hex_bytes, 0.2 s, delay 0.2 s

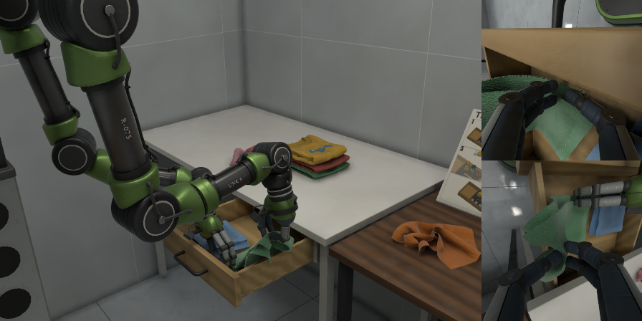R 46 663 1083, -20 90 39, -56 -43 71, 1, tips 0 -7 141, 12 11 146, -12 10 146. L -78 783 1138, 40 76 -51, -47 65 60, 9, tips 0 13 145, 12 -13 147, -12 -13 147. Base. Camera 1479, -2 38 92, 100 5 0

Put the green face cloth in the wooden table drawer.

7FC7FB80280E8047F8FFF8008008008008008008008008007FA80D7FC800800800E2780080C7F7800800800800800800800800800
